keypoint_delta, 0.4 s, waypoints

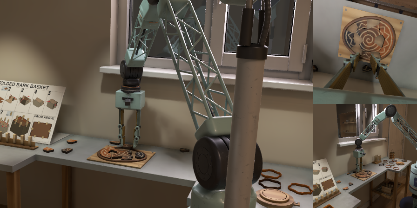R -103 533 1661, 0 100 0, -97 0 23, 45. Base. Camera 586, 1 21 98, 100 -5 0

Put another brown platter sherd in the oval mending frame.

R499507499497500501506501499 B500500500
